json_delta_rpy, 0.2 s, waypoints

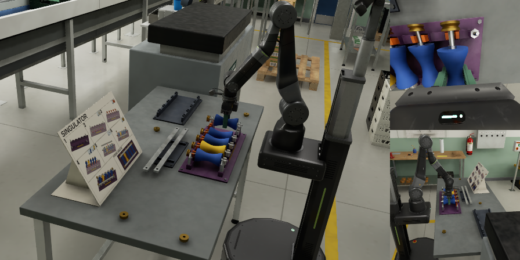R 358 11 81, -1 0 -100, 0 -100 0, 35. Base. Camera 82 1790 916, 21 -87 -44, -96 -28 9

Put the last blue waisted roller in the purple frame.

{"arm": {"position": {"x": 6.5, "y": -0.3, "z": -33.5}, "rotation": {"roll": -0.4, "pitch": -0.2, "yaw": -0.4}, "grip": 0.00}, "base": {"forward": 0.1, "left": -0.7, "turn_left": 0.0}}
